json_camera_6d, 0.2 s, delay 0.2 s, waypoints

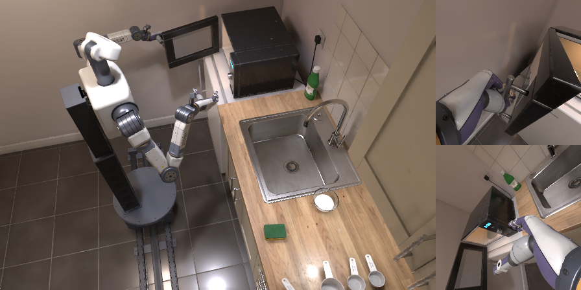R -64 -274 1735, -7 -71 70, 96 15 24, 96, tips 15 -12 123, 21 106 124, 4 106 125, -13 107 122, -28 104 102. L -319 -651 2188, 70 61 38, -38 76 -53, 0, tips 13 -41 123, 23 -45 124, 4 -49 123, -13 -54 122, -28 -48 109. Base. Camera 1497, -3 -58 -82
{"right": {"position": [-0.064, -0.274, 1.735], "rotation": [0.270, -0.690, -0.672, 0.961, 0.146, 0.236], "gripper": 0.096, "thumb": [0.015, -0.012, 0.123], "index": [0.021, 0.106, 0.124], "middle": [0.004, 0.106, 0.125], "ring": [-0.013, 0.107, 0.122], "little": [-0.028, 0.104, 0.102]}, "left": {"position": [-0.319, -0.651, 2.188], "rotation": [0.611, -0.222, -0.760, -0.378, 0.761, -0.527], "gripper": 0.000, "thumb": [0.013, -0.041, 0.123], "index": [0.023, -0.045, 0.124], "middle": [0.004, -0.049, 0.123], "ring": [-0.013, -0.054, 0.122], "little": [-0.028, -0.048, 0.109]}, "base": [0.000, 0.000, 0.000]}

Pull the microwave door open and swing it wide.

{"right": {"position": [-0.064, -0.275, 1.735], "rotation": [0.270, -0.690, -0.671, 0.961, 0.146, 0.236], "gripper": 0.096, "thumb": [0.015, -0.012, 0.123], "index": [0.021, 0.106, 0.124], "middle": [0.004, 0.106, 0.125], "ring": [-0.013, 0.107, 0.122], "little": [-0.028, 0.104, 0.102]}, "left": {"position": [-0.343, -0.735, 2.249], "rotation": [0.590, -0.190, -0.785, -0.446, 0.734, -0.512], "gripper": 0.000, "thumb": [0.021, -0.067, 0.111], "index": [0.019, -0.035, 0.119], "middle": [0.004, -0.046, 0.121], "ring": [-0.012, -0.046, 0.118], "little": [-0.028, -0.048, 0.109]}, "base": [0.000, 0.000, 0.000]}
